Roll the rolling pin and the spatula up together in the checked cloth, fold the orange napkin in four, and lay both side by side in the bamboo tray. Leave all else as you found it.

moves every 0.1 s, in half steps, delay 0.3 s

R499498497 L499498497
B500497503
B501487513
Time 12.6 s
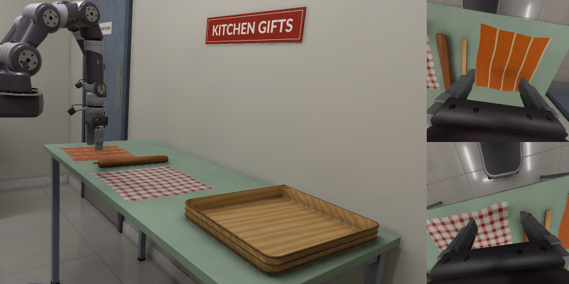C511 R389582607500600500442500581094e381456595 L362561691500600500442500581094e333447663

B502475525
R503500493 B503463537
B504454546
B506445554
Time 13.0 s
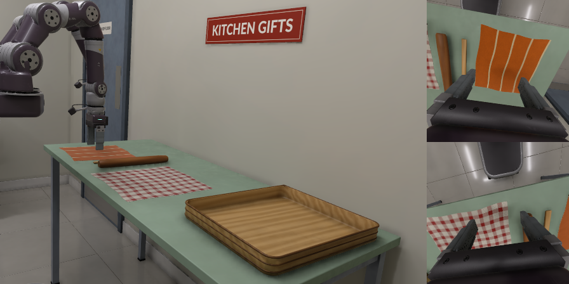C511 R390581607500600499439501580094e382456594 L361561691500600499439501580094e333447661

B507440560
B507437563
B507437564
B507440561
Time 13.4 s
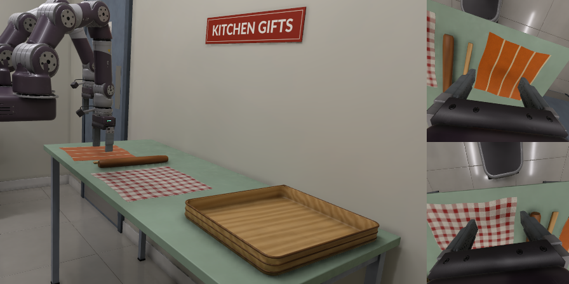C511 R400581602500600500429500570094e392456589 L359561680500600500428500570094e335447649

B506445555
B505451549
B504461540
B502472528
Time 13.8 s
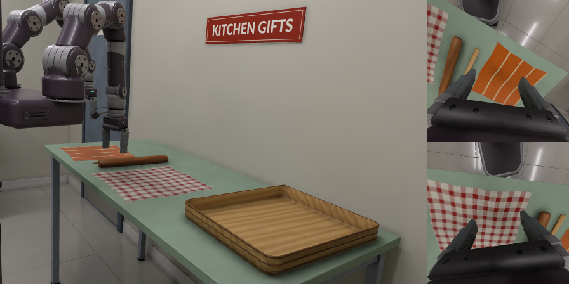C511 R412582600500600500416500555094e407456586 L358561669500600500416500555094e340447634

B501483516
hold
hold
hold
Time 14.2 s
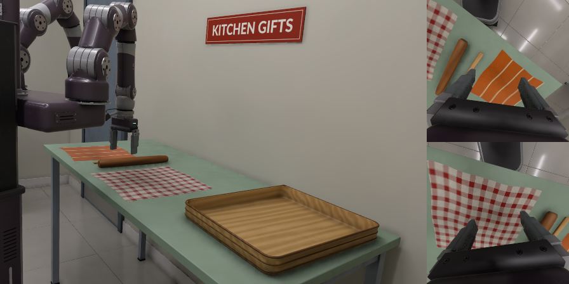C511 R420582599500600500411500546094e417456585 L358561662499600500411500546094e344447624

hold
hold
hold
hold
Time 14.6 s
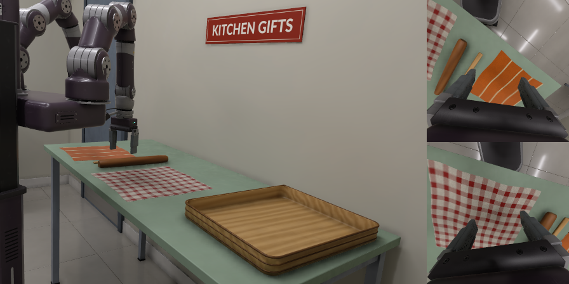C511 R419582600500600499411500545094e418456585 L357561662500600499411500545094e345447623

hold
hold
R508498488500504500500 L513508501500504500500
R521498474500508500500 L529518505500508500496
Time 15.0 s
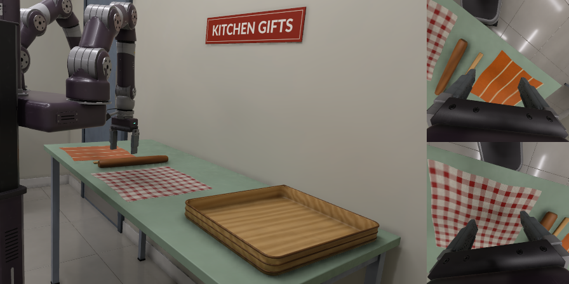C511 R420582599500600500411500545094e418456585 L358561662500600500411500545094e345447623

R535500457500512500500 L550534510500514500500
R547500440500516500500e544496472 L568548514500518500491e526526516
R556500431500520500500e555496471 L580558517501522498500
R559498426500520500500e567496478 L584560519503522499491e530538516
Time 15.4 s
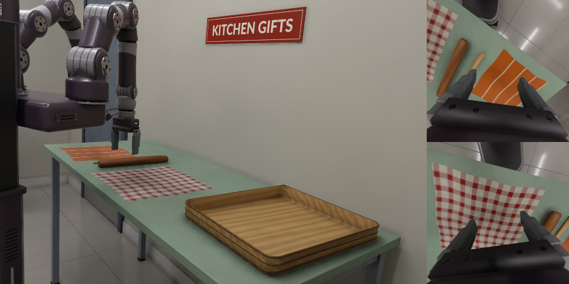C511 R423581596500600500413500549094e420456584 L362564663500600499413500549090e347449625

R559498426500522500500 L586562520503524499500e555576519
R558500428501522498500 L586562520500524500492
R558500428501522498500 L584562519501524498500
R558498428498522499500 L581560520502522496491
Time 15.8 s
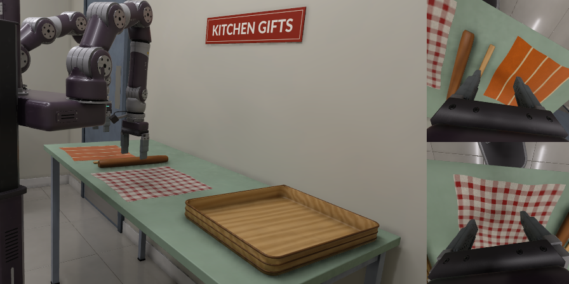C511 R435581581499600500421500561094e432455579 L379577667500600500422500562073e358461630

R555498429498520499500 L574562517501520498500
R550498435499518497500 L564562514503518499495
R538498451499514497500 L543562511503512497500
R523498469498510499500 L522558506502506496500
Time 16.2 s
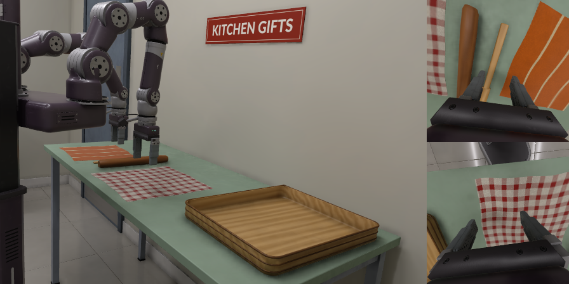C511 R448582566499600500432499573094e447455567 L397591672499600499434500575056e369480633

R509498485 L505544503501504498500
L500528500
L500514500
L498504499
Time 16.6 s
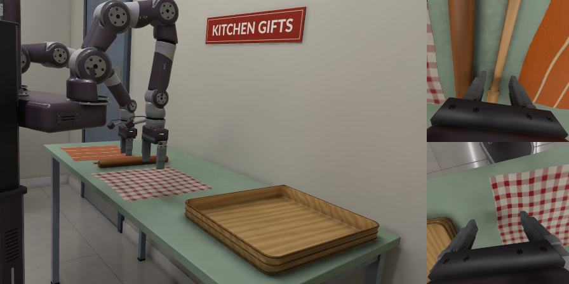C511 R456582557499600500439499579094e456454556 L405604674500600499440500580051e374499633

hold
hold
hold
hold
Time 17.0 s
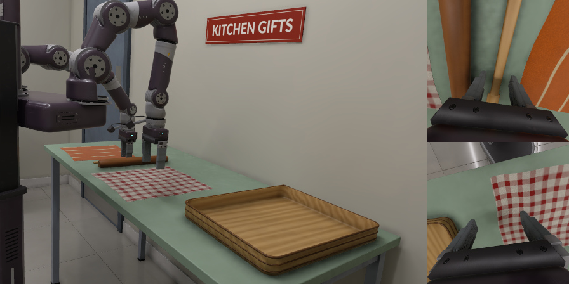C511 R456582557500600500439500580094e456454556 L405607675500600500441500581051e375503633

R496498498 L496496498
hold
L496496498
hold
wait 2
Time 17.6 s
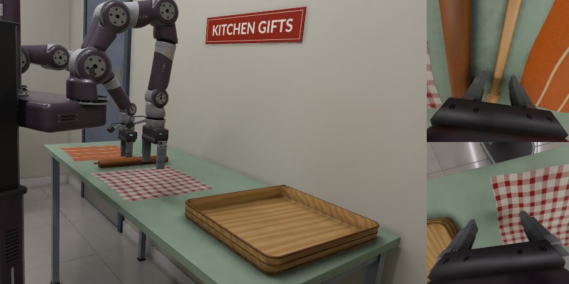C511 R456582557500600500439500580094e456454556 L405607674500600500441500581051e374502633

L498502499
L498508499
L498510499
L498510499
L498510499
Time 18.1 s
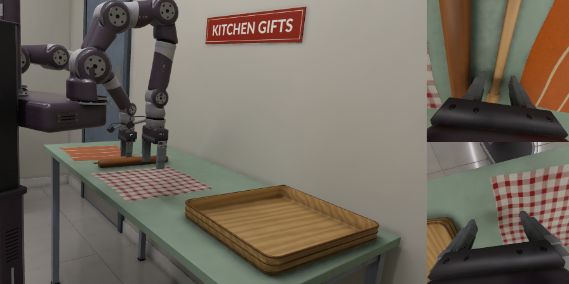C511 R456582557500600500439500580094e456454556 L405607674500600500441500581051e374502633

L498510499
L496510498
L496508498
L498508499
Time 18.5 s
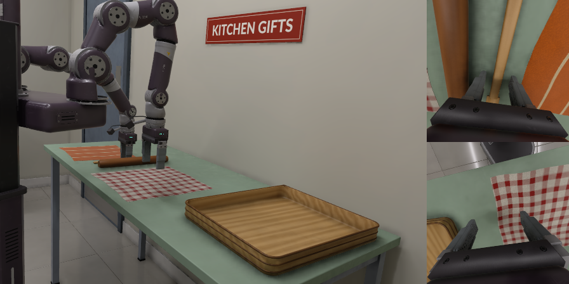C511 R456582557500600500439500580094e456454556 L405610675500600500441500581051e374505633

L498498499
hold
hold
hold
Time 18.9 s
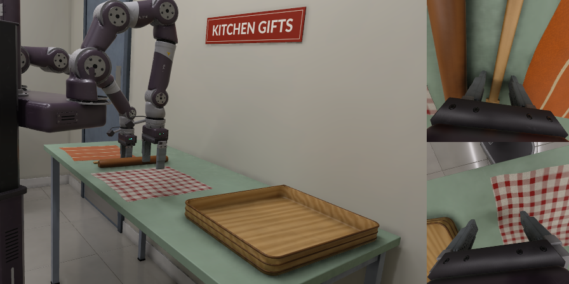C511 R456581557500600500439500580094e456454556 L405611675500600500441500581050e374507633

hold
hold
L499498497500500500460
L499496497500500500460
L498496499501500498464
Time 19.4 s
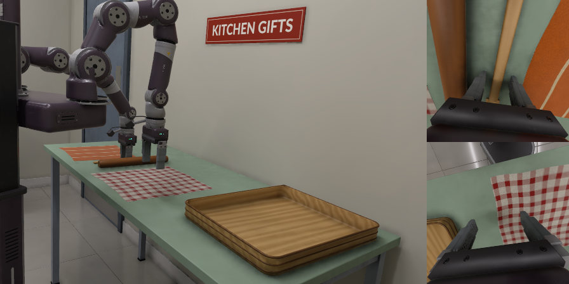C511 R456582557500600500439500580094e456454556 L405611675500600500441500581051e374507633

hold
hold
L498498499500500500500
hold
